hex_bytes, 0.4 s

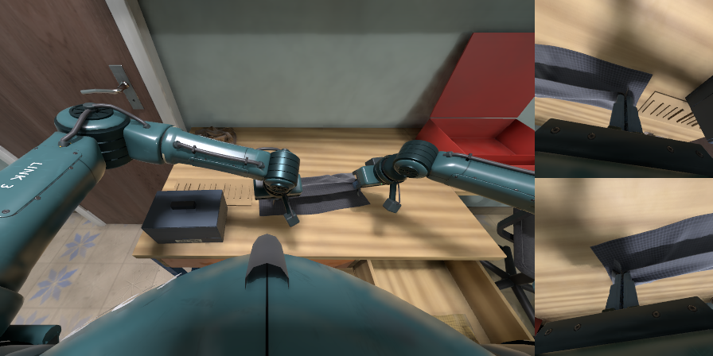R 280 450 367, -8 90 42, -99 -2 -16, 2. L 20 447 322, -3 92 39, -100 1 -10, 2. Base. Head 0 49. Camera 1295, 0 75 66, 100 0 0

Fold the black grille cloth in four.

8107FF807800800800FFF81380280A7F17F37F2FFF800800800800800
